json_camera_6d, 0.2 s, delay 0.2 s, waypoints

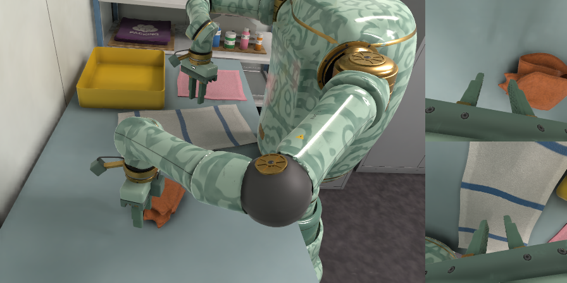R -51 -139 1006, -11 80 58, -71 -47 52, 28. L -157 160 715, -11 80 59, 18 -57 81, 44. Base. Camera 1431, 11 -79 -60
{"right": {"position": [-0.051, -0.139, 1.006], "rotation": [-0.692, 0.363, -0.624, -0.714, -0.471, 0.518], "gripper": 0.028}, "left": {"position": [-0.157, 0.160, 0.715], "rotation": [-0.978, -0.192, 0.080, 0.177, -0.566, 0.805], "gripper": 0.044}, "base": [0.000, 0.000, 0.000]}

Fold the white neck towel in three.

{"right": {"position": [-0.051, -0.139, 1.006], "rotation": [-0.692, 0.366, -0.622, -0.716, -0.461, 0.524], "gripper": 0.028}, "left": {"position": [-0.155, 0.148, 0.706], "rotation": [-0.978, -0.192, 0.081, 0.177, -0.565, 0.806], "gripper": 0.044}, "base": [0.000, 0.000, 0.000]}
